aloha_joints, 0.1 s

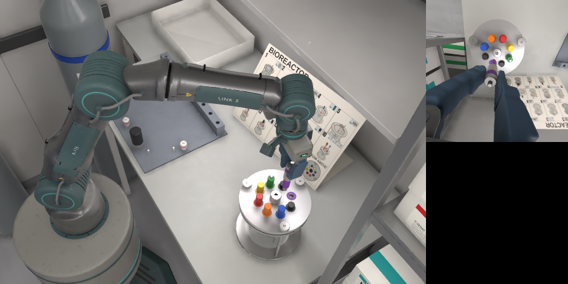R joints 58 21 78 3 76 -22, 350 -488 343, 8 -5 -100, 59 81 1, 23. Torso joints 174. Base. Camera -248 -668 1223, 50 34 -80, 56 -83 0
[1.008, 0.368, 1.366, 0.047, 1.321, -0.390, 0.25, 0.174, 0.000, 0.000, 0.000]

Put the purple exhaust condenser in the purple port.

[0.995, 0.427, 1.347, 0.039, 1.273, -0.384, 0.13, 0.174, 0.000, 0.000, 0.000]
